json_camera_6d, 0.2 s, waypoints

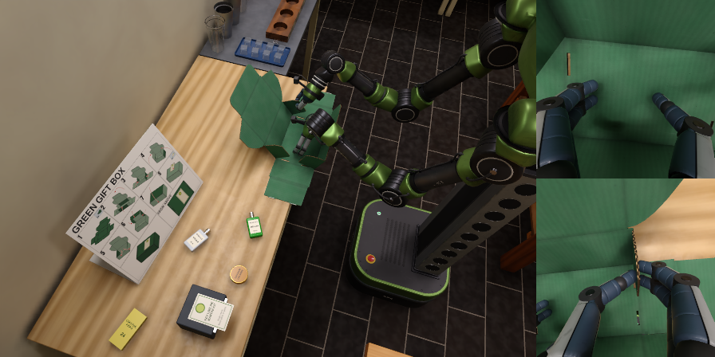R 116 -288 1533, -42 34 84, 33 -80 49, 0, tips 0 8 140, 12 22 145, -12 23 146. L 129 -140 1508, -29 46 84, 29 -79 54, 75, tips 0 46 146, 12 -45 147, -12 -47 147. Base. Camera 2089, 3 -52 -85
{"right": {"position": [0.116, -0.288, 1.533], "rotation": [-0.845, -0.485, -0.225, 0.331, -0.805, 0.493], "gripper": 0.000, "thumb": [0.000, 0.008, 0.140], "index": [0.012, 0.022, 0.145], "middle": [-0.012, 0.023, 0.146]}, "left": {"position": [0.129, -0.140, 1.508], "rotation": [-0.909, -0.405, -0.097, 0.295, -0.790, 0.537], "gripper": 0.075, "thumb": [0.000, 0.046, 0.146], "index": [0.012, -0.045, 0.147], "middle": [-0.012, -0.047, 0.147]}, "base": [0.000, 0.000, 0.000]}

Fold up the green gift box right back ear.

{"right": {"position": [0.138, -0.270, 1.536], "rotation": [-0.744, -0.594, -0.306, 0.421, -0.772, 0.476], "gripper": 0.000, "thumb": [0.000, 0.021, 0.131], "index": [0.012, 0.009, 0.141], "middle": [-0.012, 0.004, 0.139]}, "left": {"position": [0.128, -0.132, 1.518], "rotation": [-0.911, -0.402, -0.088, 0.286, -0.772, 0.568], "gripper": 0.085, "thumb": [0.000, 0.054, 0.146], "index": [0.012, -0.046, 0.147], "middle": [-0.012, -0.051, 0.147]}, "base": [0.000, 0.000, 0.000]}
